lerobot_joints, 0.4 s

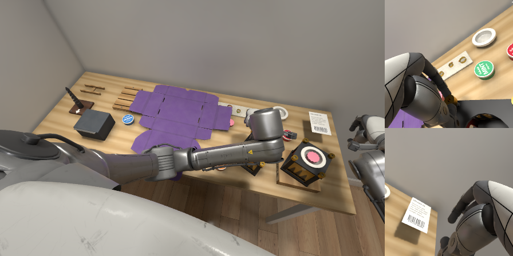R joints 12 43 -22 121 9 -67 42, 625 -336 992, 30 -5 -95, 95 0 31, 14, tips 16 29 122, 18 72 124, 7 47 80, -11 43 71. L joints 29 2 -52 100 -11 -102 69, 563 -35 917, 1 0 -100, -98 -21 -1, 5, tips 17 -36 122, 18 -65 123, 7 -49 68, -11 -46 60. Torso joints 824. Base. Head 24 56. Camera 120 26 1511, 51 23 -83, 40 -92 0
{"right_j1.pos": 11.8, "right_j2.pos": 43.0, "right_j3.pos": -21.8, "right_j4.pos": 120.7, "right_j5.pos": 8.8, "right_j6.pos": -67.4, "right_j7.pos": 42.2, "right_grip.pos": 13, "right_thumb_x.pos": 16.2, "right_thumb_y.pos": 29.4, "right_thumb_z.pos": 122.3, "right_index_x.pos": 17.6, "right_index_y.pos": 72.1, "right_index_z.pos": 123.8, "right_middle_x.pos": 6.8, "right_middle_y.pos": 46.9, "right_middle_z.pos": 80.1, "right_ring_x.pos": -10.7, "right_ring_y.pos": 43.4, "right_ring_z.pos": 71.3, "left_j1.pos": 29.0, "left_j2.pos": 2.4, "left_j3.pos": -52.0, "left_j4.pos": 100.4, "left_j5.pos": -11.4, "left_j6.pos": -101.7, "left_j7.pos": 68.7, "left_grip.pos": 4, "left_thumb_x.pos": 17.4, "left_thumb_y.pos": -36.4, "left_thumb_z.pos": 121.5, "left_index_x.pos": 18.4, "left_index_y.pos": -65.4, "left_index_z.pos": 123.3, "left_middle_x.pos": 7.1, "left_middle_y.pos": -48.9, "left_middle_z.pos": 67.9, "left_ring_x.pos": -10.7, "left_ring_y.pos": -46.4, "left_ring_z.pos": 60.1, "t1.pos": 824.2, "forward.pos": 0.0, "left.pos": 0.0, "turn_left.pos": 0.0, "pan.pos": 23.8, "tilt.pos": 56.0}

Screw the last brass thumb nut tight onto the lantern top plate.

{"right_j1.pos": 11.8, "right_j2.pos": 43.0, "right_j3.pos": -21.9, "right_j4.pos": 120.7, "right_j5.pos": 8.8, "right_j6.pos": -67.4, "right_j7.pos": 42.2, "right_grip.pos": 13, "right_thumb_x.pos": 16.5, "right_thumb_y.pos": 29.7, "right_thumb_z.pos": 122.5, "right_index_x.pos": 17.7, "right_index_y.pos": 72.3, "right_index_z.pos": 123.9, "right_middle_x.pos": 6.6, "right_middle_y.pos": 47.1, "right_middle_z.pos": 80.4, "right_ring_x.pos": -10.6, "right_ring_y.pos": 43.2, "right_ring_z.pos": 71.0, "left_j1.pos": 28.1, "left_j2.pos": 2.5, "left_j3.pos": -52.8, "left_j4.pos": 99.2, "left_j5.pos": -12.4, "left_j6.pos": -99.5, "left_j7.pos": 69.7, "left_grip.pos": 0, "left_thumb_x.pos": 16.4, "left_thumb_y.pos": -43.5, "left_thumb_z.pos": 119.8, "left_index_x.pos": 19.3, "left_index_y.pos": -58.4, "left_index_z.pos": 120.5, "left_middle_x.pos": 7.1, "left_middle_y.pos": -49.0, "left_middle_z.pos": 67.9, "left_ring_x.pos": -10.6, "left_ring_y.pos": -46.5, "left_ring_z.pos": 60.2, "t1.pos": 824.2, "forward.pos": 0.0, "left.pos": 0.2, "turn_left.pos": 0.0, "pan.pos": 23.7, "tilt.pos": 56.0}
